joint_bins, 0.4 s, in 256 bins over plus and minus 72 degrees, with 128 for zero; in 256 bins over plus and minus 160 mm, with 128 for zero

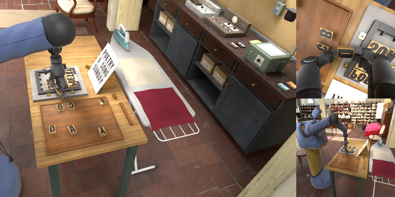R joints 114 14 -117 120 -69 10 81, 610 -4 943, 4 -13 -99, -35 93 -14, 46, tips 0 -35 177, 15 34 178, -15 34 178. Torso joints 678. Base. Camera 507 -1172 1917, 40 65 -64, 91 -37 18

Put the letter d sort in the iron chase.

131 109 131 130 134 118 77 52 128 128 128 128 128 128 128 128 128 128 128 128 128
